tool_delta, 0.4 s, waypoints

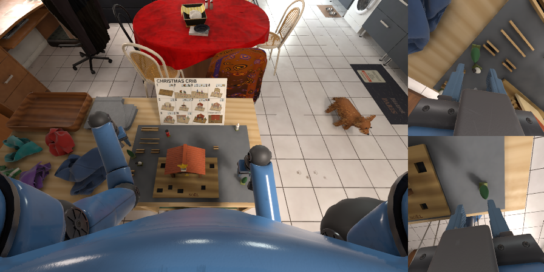R 189 746 232, -1 100 3, 100 1 1, 43. L -413 753 378, 0 100 0, 86 0 52, 43. Base. Head 0 60. Camera 910, 0 87 50, 100 0 0

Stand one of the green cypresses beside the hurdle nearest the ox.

R497521508498497515500 L500500500 B500500500
